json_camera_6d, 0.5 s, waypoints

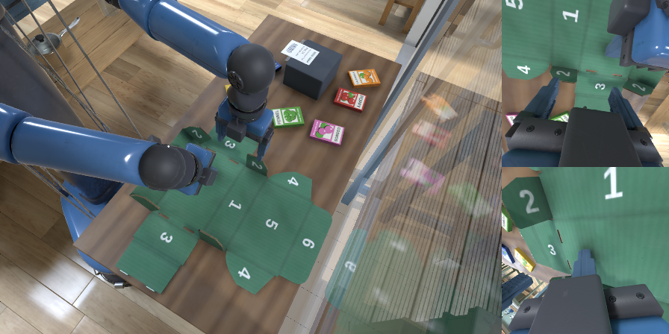R -96 8 737, 22 4 98, -42 91 6, 0. L -19 -51 691, -9 46 89, -88 -45 14, 86. Base. Camera 668, 3 -48 -88
{"right": {"position": [-0.096, 0.008, 0.737], "rotation": [0.883, 0.418, -0.213, -0.415, 0.908, 0.059], "gripper": 0.000}, "left": {"position": [-0.019, -0.051, 0.691], "rotation": [-0.466, 0.766, -0.442, -0.880, -0.453, 0.143], "gripper": 0.086}, "base": [0.000, 0.000, 0.000]}

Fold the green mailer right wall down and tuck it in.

{"right": {"position": [-0.096, 0.012, 0.744], "rotation": [0.883, 0.422, -0.206, -0.419, 0.906, 0.060], "gripper": 0.000}, "left": {"position": [-0.006, -0.033, 0.708], "rotation": [-0.467, 0.768, -0.438, -0.877, -0.466, 0.117], "gripper": 0.092}, "base": [0.000, 0.000, 0.000]}
